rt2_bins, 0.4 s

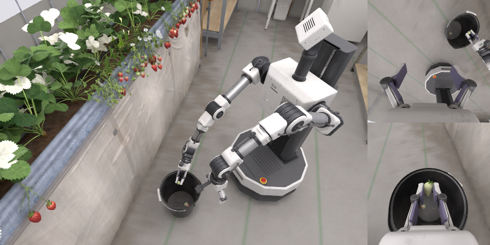R 720 -54 355, 62 54 -57, 65 -76 0, 19. L 680 248 745, 0 0 -100, 0 -100 0, 96. Camera 1018 608 1752, -30 -59 -75, -89 45 0

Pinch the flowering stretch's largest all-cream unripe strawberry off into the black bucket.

0 129 130 124 128 128 130 209 128 128 128 128 128 128 0
